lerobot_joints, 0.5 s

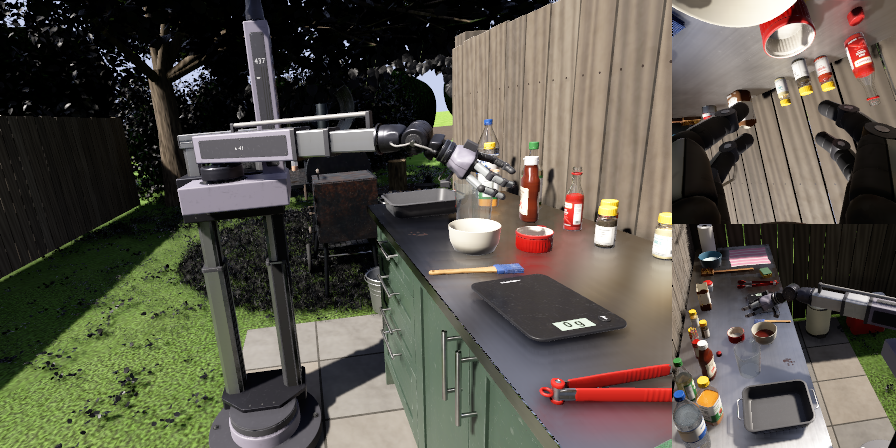R joints -58 84 117 16 -32 -94, 492 773 183, 32 80 -51, -85 48 22, 68, tips 18 -42 147, 18 42 147, -18 42 147, -18 -42 147. Torso joints 888. Camera 1397 279 375, -96 7 -27, 9 99 -8
{"j1.pos": -57.9, "j2.pos": 84.4, "j3.pos": 117.1, "j4.pos": 16.3, "j5.pos": -32.1, "j6.pos": -94.4, "grip.pos": 54, "thumb_x.pos": 18.4, "thumb_y.pos": -41.9, "thumb_z.pos": 146.7, "index_x.pos": 18.4, "index_y.pos": 41.9, "index_z.pos": 146.7, "middle_x.pos": -18.4, "middle_y.pos": 41.9, "middle_z.pos": 146.7, "ring_x.pos": -18.4, "ring_y.pos": -41.9, "ring_z.pos": 146.8, "t1.pos": 888.3}

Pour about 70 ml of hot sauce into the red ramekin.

{"j1.pos": -62.7, "j2.pos": 120.7, "j3.pos": 152.4, "j4.pos": 27.9, "j5.pos": -37.0, "j6.pos": -119.7, "grip.pos": 54, "thumb_x.pos": 18.4, "thumb_y.pos": -42.0, "thumb_z.pos": 146.7, "index_x.pos": 18.4, "index_y.pos": 42.8, "index_z.pos": 146.6, "middle_x.pos": -18.4, "middle_y.pos": 42.8, "middle_z.pos": 146.6, "ring_x.pos": -18.4, "ring_y.pos": -43.1, "ring_z.pos": 146.6, "t1.pos": 888.3}
